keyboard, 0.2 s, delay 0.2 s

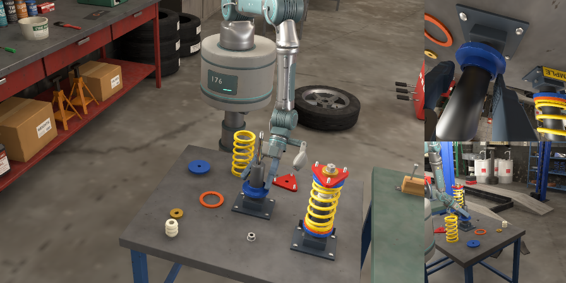R 211 861 1112, -27 73 -62, 92 1 -40, 74. Base. Camera 972, 2 53 85, 100 -3 0

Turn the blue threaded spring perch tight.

> d2 w9 q16
